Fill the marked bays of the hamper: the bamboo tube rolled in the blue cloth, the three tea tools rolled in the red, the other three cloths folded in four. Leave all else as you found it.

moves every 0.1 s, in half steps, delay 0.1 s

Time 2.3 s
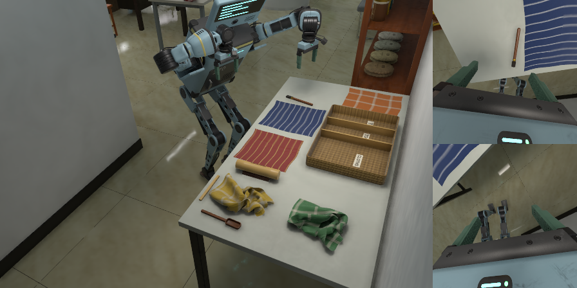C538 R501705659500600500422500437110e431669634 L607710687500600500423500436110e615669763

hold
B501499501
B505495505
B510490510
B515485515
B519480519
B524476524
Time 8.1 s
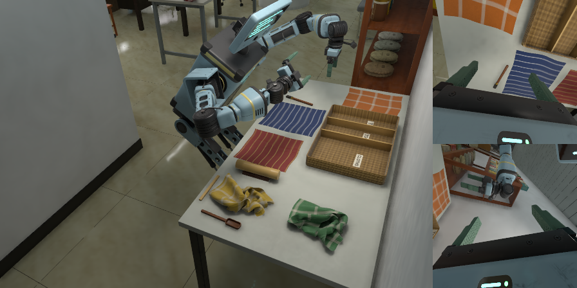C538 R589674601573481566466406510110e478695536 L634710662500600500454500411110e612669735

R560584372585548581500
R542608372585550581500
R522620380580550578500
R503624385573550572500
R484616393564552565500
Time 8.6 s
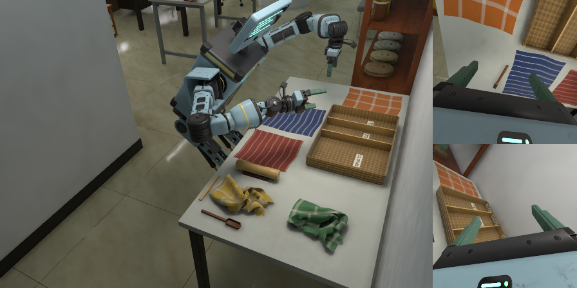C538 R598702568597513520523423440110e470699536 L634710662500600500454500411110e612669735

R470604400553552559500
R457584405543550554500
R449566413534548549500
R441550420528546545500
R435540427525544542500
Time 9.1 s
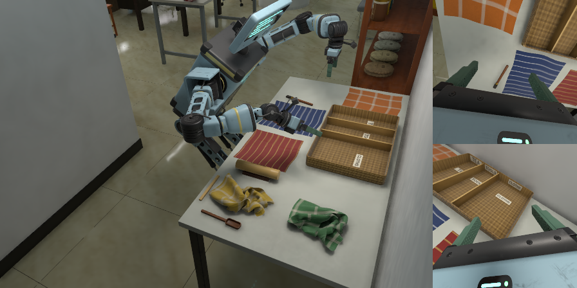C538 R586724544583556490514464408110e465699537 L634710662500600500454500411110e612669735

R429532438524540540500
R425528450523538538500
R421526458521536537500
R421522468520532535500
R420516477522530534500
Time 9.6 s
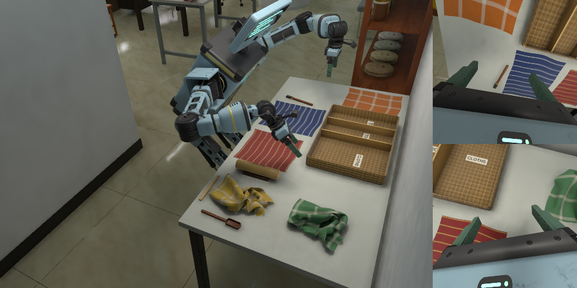C538 R566731530553582481489485402110e460698537 L634710662500600500454500411110e612669735

R421510485521528533500e488488502 Le500500500
R425506490518526530500
R429504495517524528500
R435502499517520528500
R438498500515518527500
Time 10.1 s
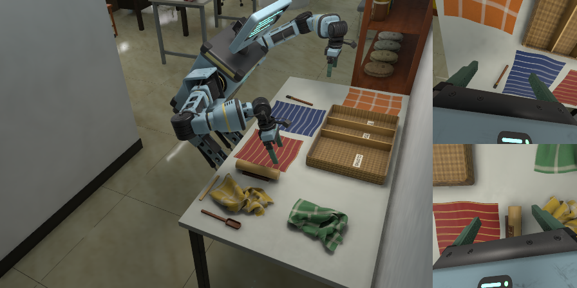C538 R546732528525596488468496405110e457697538 L634710662500600500454500411110e612669735

R443496503513516523500
R448494505512514519500
R457494504511510517500
R461494504510508515500
R467494504508508514500
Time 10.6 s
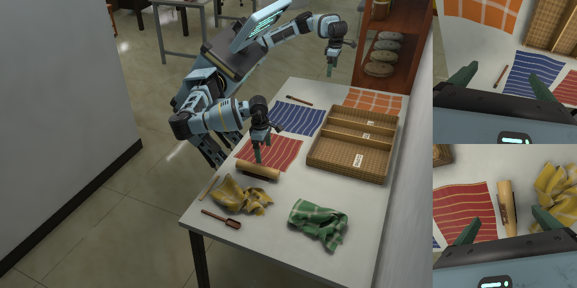C538 R533731529507600496457500410110e455697539 L634710662500600500454500411110e612669735

R474494504506506510500
R482494503505504507500
R486496503504504505500
R493498503501502504500
hold
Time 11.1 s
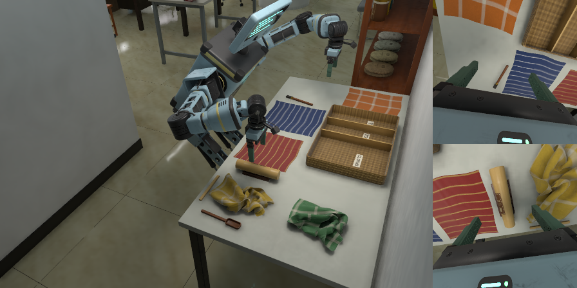C538 R528730530500600500453500412110e454697539 L634710662500600500454500411110e612669735

hold
R500502500500500500495
R500512500
R500524500500500500495
R498534501
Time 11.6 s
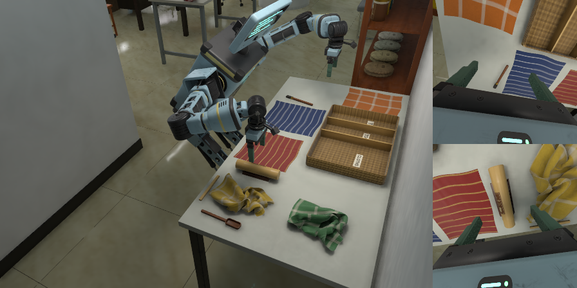C538 R528732530500600500454500411100e454697539 L634710662500600500454500411110e612669735

R499540503500500500495
R499544503
R498550501500500500495
R500552500
R500550500500500500495
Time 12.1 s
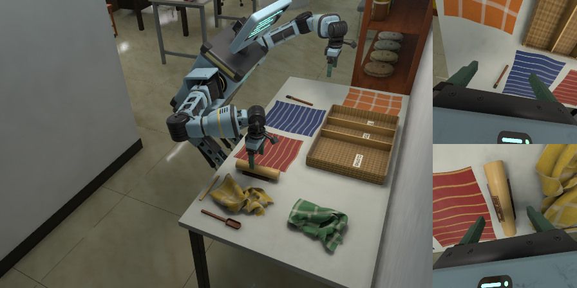C538 R527744530500600500454500411090e452700540 L634710662500600500454500411110e612669735

R500546500
R500542500500500500495
R500534500
R500528500500500500495
R500516500
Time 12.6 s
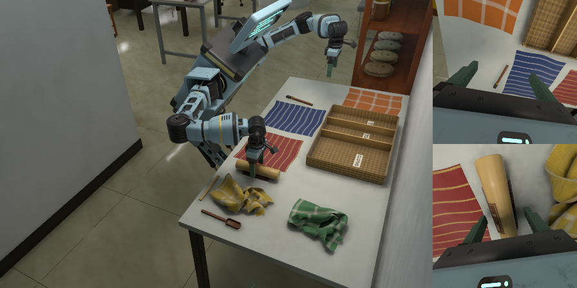C538 R527755530500600500454500411075e451701540 L634710662500600500454500411110e612669735

R498506501500500500495
hold
R500500500500500500495
hold
R500500500500500500495
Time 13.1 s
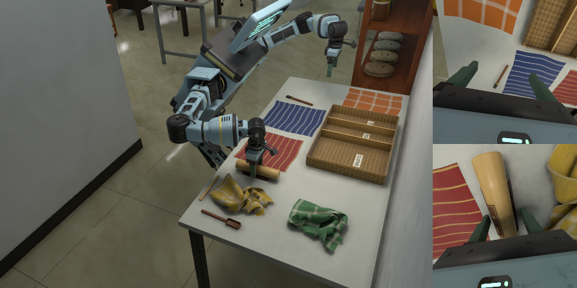C538 R527756530500600500454500411065e451701540 L634710662500600500454500411110e612669735

hold
R500500500500500500495
hold
R500500500500500500495
hold
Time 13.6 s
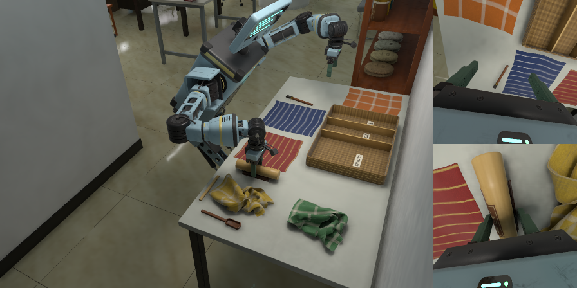C538 R527756530500600500454500411050e451701540 L634710662500600500454500411110e612669735

R500500500500500500495
hold
R500500500500500500495
hold
R500500500500500500495
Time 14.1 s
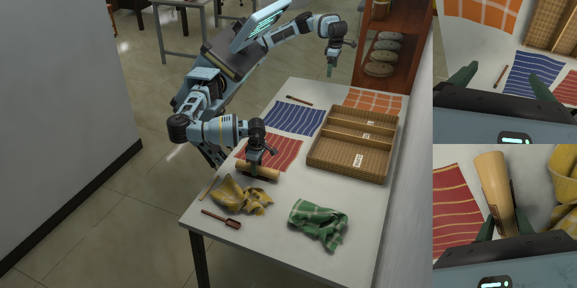C538 R527756530500600500454500411045e451701540 L634710662500600500454500411110e612669735

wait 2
R501480504
R505462507500500500504
R508452516
R511454524
R513456529500496500500
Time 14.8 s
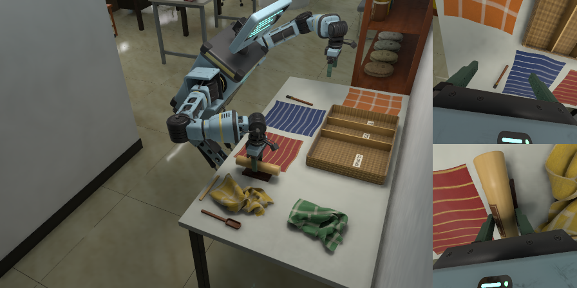C538 R528748533500600500454500411044e452700539 L634710662500600500454500411110e612669735

R516460537500490500500
R521464543500480500500
R523466549500474500500
R525470554500468500500
R528472560500468500500
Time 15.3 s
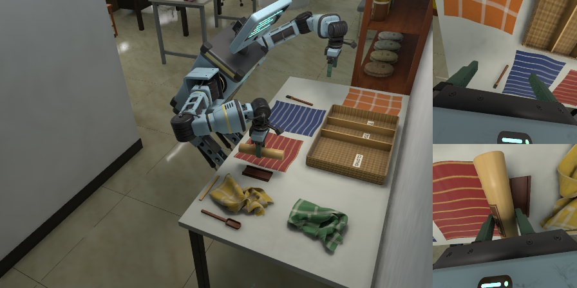C538 R534738544500600500468500405044e459698538 L634710662500600500454500411110e612669735

R532474565500468500500
R534476571500468500500e550480496
R535480574500468500500e556480495
R537482578500468500500e566480498
R538486582500468500500e571480500
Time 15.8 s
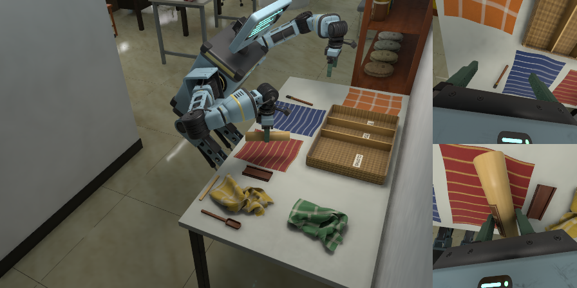C538 R543732562500600499498499400044e474694536 L634710662500600500454500411110e612669735

R541488583502468499500
R541492585502468499500
R542496587500468500500
R542498587500470500500
R543500588500468500500e589482525
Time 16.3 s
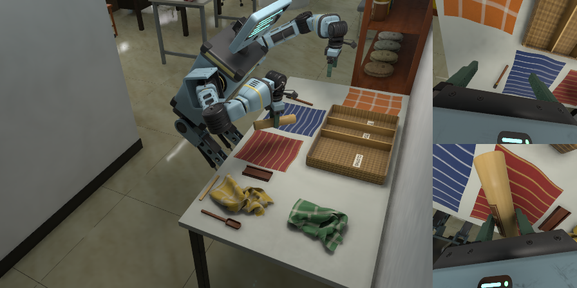C538 R554730585500600500528500404044e497689539 L634710662500600500454500411110e612669735

R542504587500468500500e590482534
R540506585500468500500
R538510582500468500500
R539512579500468500500
R538516575500468500500
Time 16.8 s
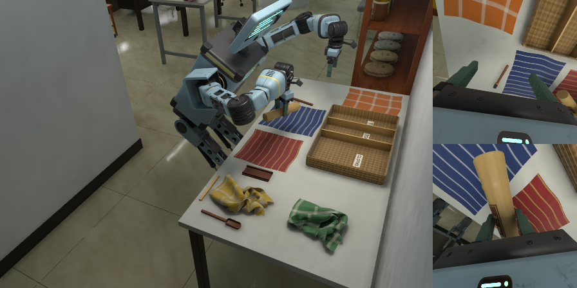C538 R565732608500600499555500416044e520687549 L634710662500600500454500411110e612669735

R535518572502468499500e566500547
R532520565502470499500
R530522561499470498500
R527526558500468500500
R525528553500468500500
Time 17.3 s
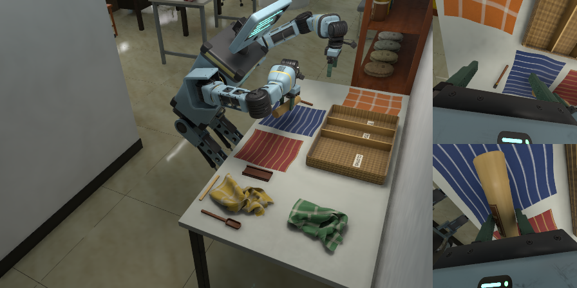C538 R573737626500600500577500436044e536689561 L634710662500600500454500411110e612669735

R522532545500470500500
R520534540500474500500
R517536534502484499500
R515540527e516514519
R509544518e512516515
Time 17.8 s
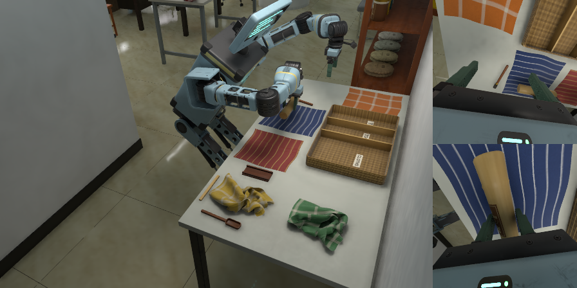C538 R579747637500600500589501454044e544695570 L634710662500600500454500411110e612669735

R504540511
R501526504
hold
R500500500
hold
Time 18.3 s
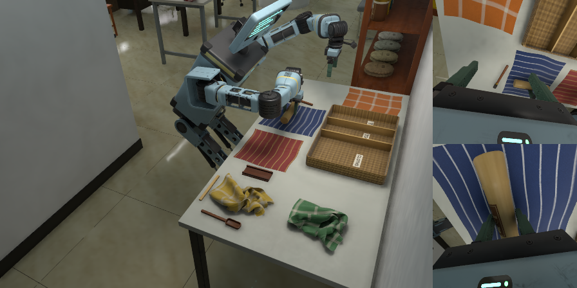C538 R580754640500600500589500454044e545698571 L634710662500600500454500411110e612669735

hold
R505502502
R508506503
R505508502
R501506502
hold
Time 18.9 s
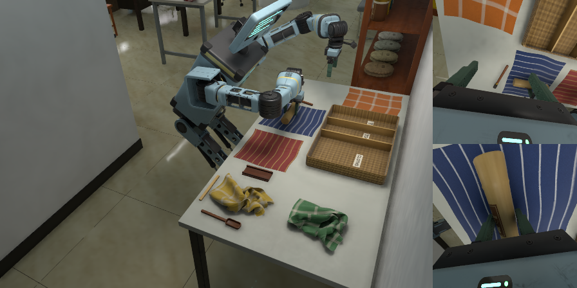C538 R581755640500600500589500454044e545699571 L634710662500600500454500411110e612669735

hold
R500500500
hold
R500500500500500500521
hold
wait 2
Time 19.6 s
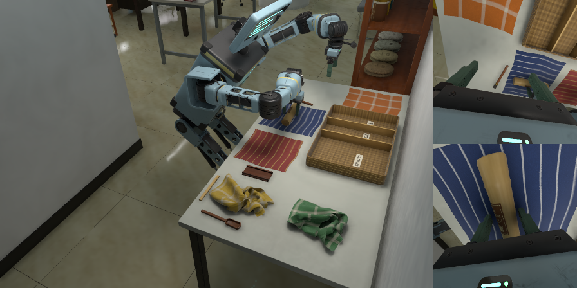C538 R581755640500600500589500454065e545699571 L634710662500600500454500411110e612669735

hold
hold
hold
hold
hold
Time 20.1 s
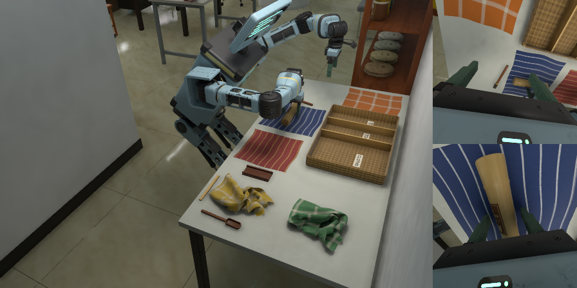C538 R581755640500600500589500454065e545699571 L634710662500600500454500411110e612669735

hold
hold
R500486500 L482502503500514500500
R497470499 L465504505500530500494
R496462500 L458504508500536500500
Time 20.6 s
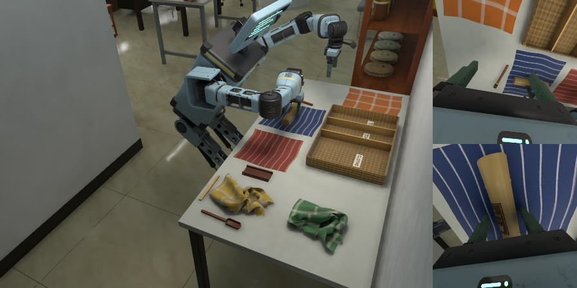C538 R581754640500600500589500454065e545697571 L631710663500600500448500415110e612669737

R491460499 L454504507500536500485
R486458497 L449506507500536500500
R481456495 L447508508500536500491
R474454493 L442510510500536500500e498500516
R464454490 L437512509500536500492e497498514
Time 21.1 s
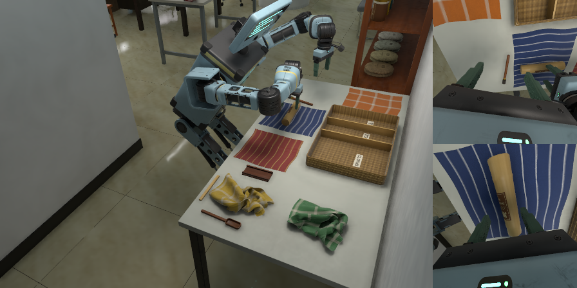C538 R577742639500600500589500454065e543691569 L618712665500600500423500437086e612670741

R454460488 L433514511501536502500e499502513
R447468484500500500496 L429518510501536502491e500504511
R438480483e472480472 L427524511500536500500e501506508
R435494482498500501495 L425526512500536500491e501506504
R436510484 L425532512501536502500e504508499
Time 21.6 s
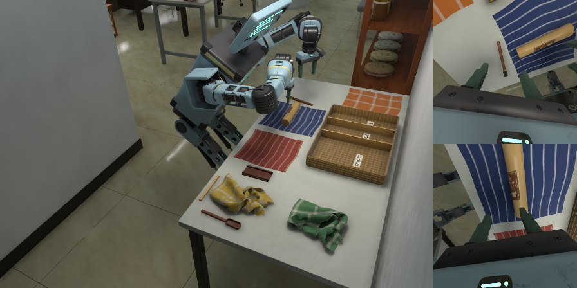C538 R563734635501600500589499454057e536686563 L600717668501600500406501466062e612671744

R440524485501500502495 L425538512501536502491e504508494
R451536485 L429542510500536500500
R461544487501500502495 L433548509500536500492
R471548492 L443552507501536502500
R479546495500500500495 L451556506501536502491
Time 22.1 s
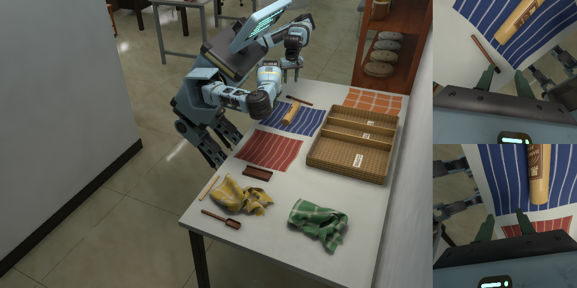C538 R550742632500600500589500454047e531692557 L580728671500600500400500499043e614675740

R488544496 L460558507500536500500
R492542497498500501495 L465558505500536500496
R495538498 L475556503500536500500e510528481
R498534501500500500495 L484552502500534500500e509528486
R500520500 L488548502500530500500e508530488
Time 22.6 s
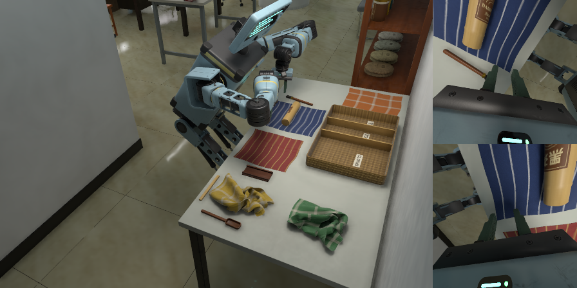C538 R547753631500600500589500454032e531699556 L571743672500600500405500532030e616682735

L492548501500526500500e506526489
L496546501500516500500
L498538501
R500500500 L498524501
R500500500500500500497
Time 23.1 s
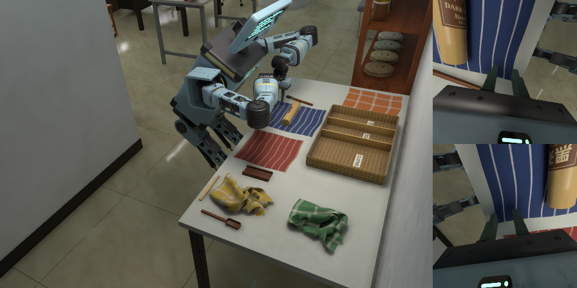C538 R547755631500600500589500454032e531699556 L570754673500600500411500547030e618689732

hold
hold
hold
hold
R500514500 L503512501
R501524502 L503522501
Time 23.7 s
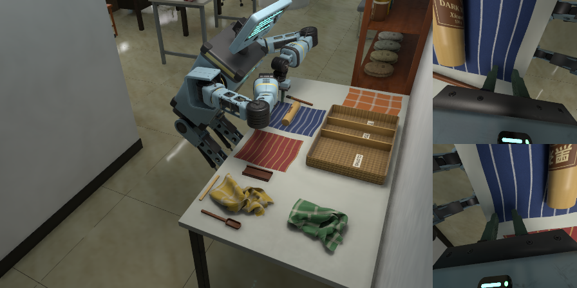C538 R547756631500600500589500454029e531700556 L570756673500600500411500546030e618689732

R501522502 L503520501
R500512500 L500512500
R500508500 L500508500
R500506500 L500506500
R500504500 L500504500
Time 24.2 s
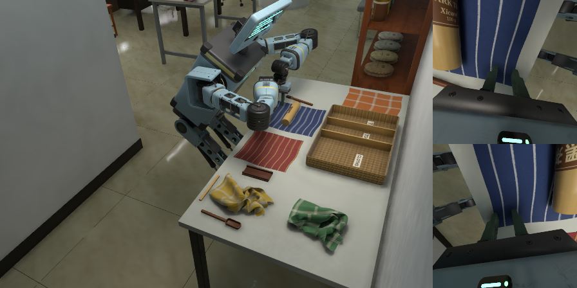C538 R547760631500600500589500454029e531702556 L570759673500600500411500546030e618692732

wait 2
L500502500
R500504500500500500493 L500504500500500500494
R501504497 L502504499
R505504496500500500490 L504504499500500500489
R507504495 L507504497
R507504497500500500491 L507504497500500500492
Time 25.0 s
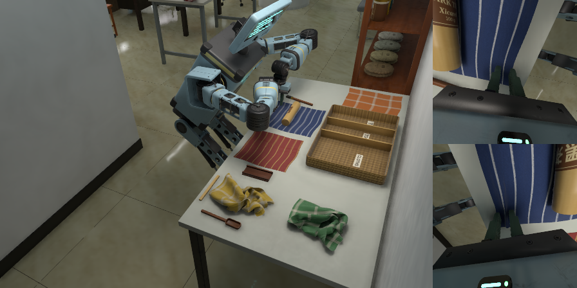C538 R548760631500600500589500454019e531703555 L570759673500600500411500546018e618692732

R506504498 L507504497
R505502496500500500497 L507504497500500500497
R505502496 L507504497
R505504496500500500495 L507504497500500500495
R507504495 L507504497
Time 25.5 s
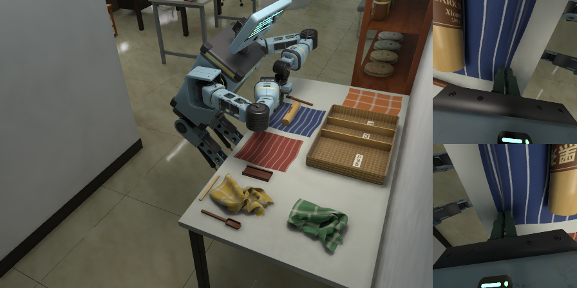C538 R549760630500600501589500454002e531703555 L572759672500600500412500547002e618692733

R507502495 L506504498
hold
L504504499
hold
hold
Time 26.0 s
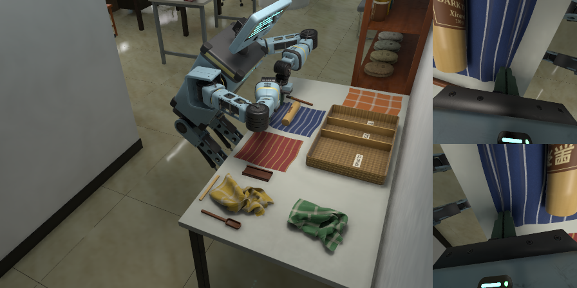C538 R550760630500600501589500454002e530703555 L573759671500600500412500547002e618692733

hold
R507488497 L506486498
R512472493e498474501 L511470496
R514460492 L512458493
R512456493 L512456493
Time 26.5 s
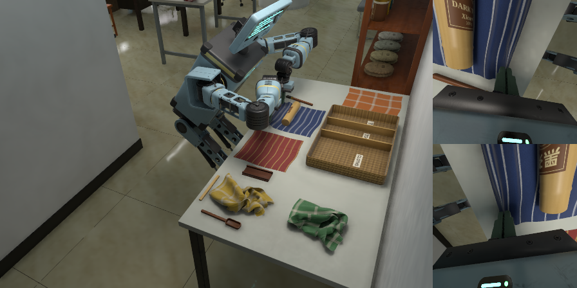C538 R552755629500600500589500454002e530699555 L574754671500600500412500547002e618689734

R516456492 L518456491
R522458489 L522460489e495472508
R527462487 L527462487
R530466484 L530466484
R534474483 L534474483
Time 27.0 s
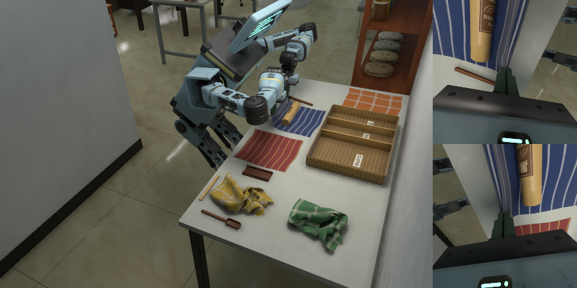C538 R558744626500600500589500454002e529693554 L580743667500600500412500547002e616683736

R538480481 L538480481
R540488480 L540488480
R540494480 L540496480
R539504478 L540506480
R537512479e499504498 L538512481
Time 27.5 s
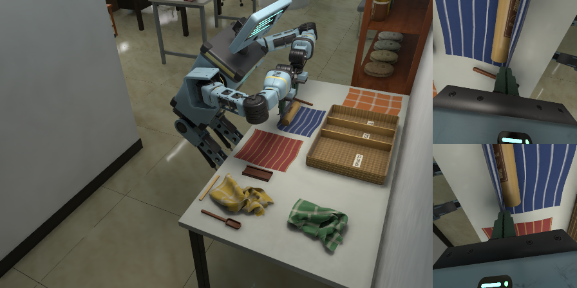C538 R568741620500600500589500454002e529693554 L591741662500600500412500547002e617684735

R532520483e503508501 L530520484
R525524488e502512499 L525524486
R522522489e503508501 L522522489
R517514489e499506498 L520514490
R514508492 L514510492
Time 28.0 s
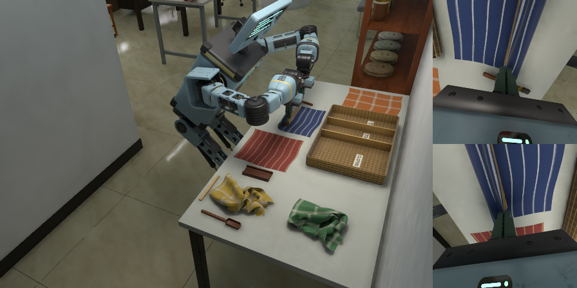C538 R575747617500600500589500454002e529695555 L598746659500600500412500547002e617687733

R510506494 L509506495
hold
hold
L500500500
hold
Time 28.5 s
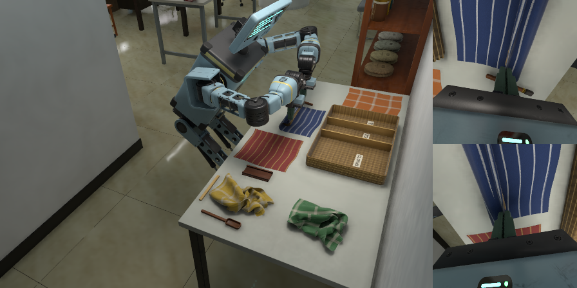C538 R576747616500600500589500454002e530696555 L599747658500600500412500547002e617688733

hold
hold
hold
hold
hold
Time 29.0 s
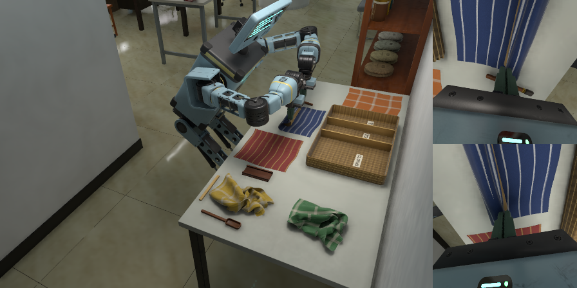C538 R576747616500600500589500454002e530696555 L599747658500600500412500547002e617688733

R502498499500500500513 L502498499500500500513
R504496499500500500528 L504498499500500500528
R506496498 L504496499
R504496500500500500533 L503496497500500500528
R500494506 L494492496
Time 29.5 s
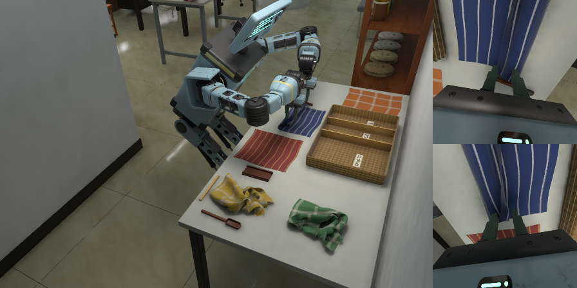C538 R577747616500600500589500454044e530695555 L600746657500600500412500547044e617688733

R495490515500500500528 L485490495500500500528
R494488517 L481488495
R494488517 L483490494
R496494512 L490492495
hold
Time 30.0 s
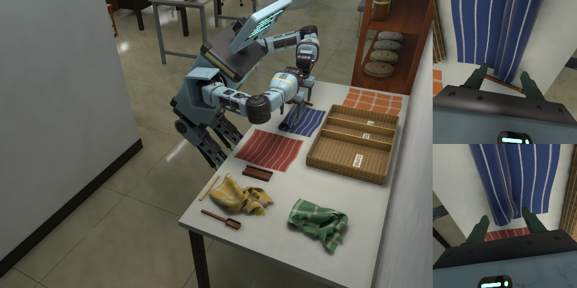C538 R576744619500600500589500454072e532694557 L596744656500600500412500547072e617686730

L500500500
hold
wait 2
R498504505493500488500 L496504500493498488500e497486503
R495508508485500473500 L489510500487498473500
R494510511483500468500 L485510499483500468500
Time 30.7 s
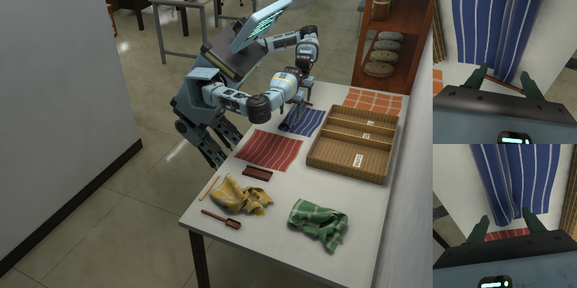C538 R576745620506600497588493454072e532693557 L595744656506600497411507546072e617684731

R495512510483500468500 L486510497484502470500
R495512510484500470500 L489512498484500470500
R495510510484500470500 L489512498484500470500
R494510511482500470500 L486510497484500470500
R495512508482500470496 L488512496484500470496
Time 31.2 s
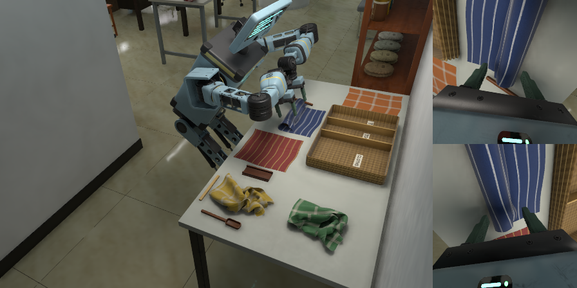C538 R574747623534592482582461457072e535692560 L592747656534592482418539543072e616683727

R501516504485500472500e521498520 L497516497485500472500e498502468
R507520497488500475500 L505520496488500475496e498506468
R509520496491500482500 L509520495491500482500
R509518495494500490500 L509518495494500490500
R506510498 L506510498
